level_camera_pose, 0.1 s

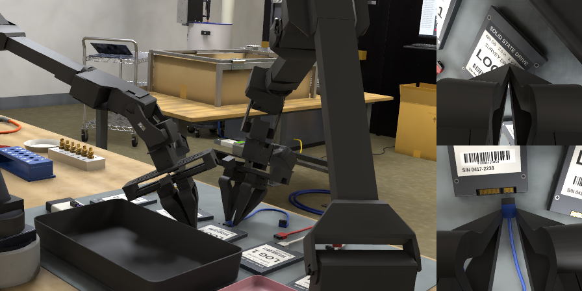R 44 341 967, -22 95 -23, -75 -2 66, 13. L -22 335 898, 44 90 -8, -89 44 8, 0. Camera 1206, 1 22 98, 100 -5 0
R511585492478595477425498566013 L495584475544590492411544508000

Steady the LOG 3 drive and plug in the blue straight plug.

R511585491478595477425498566008 L495584475544589492411545508000
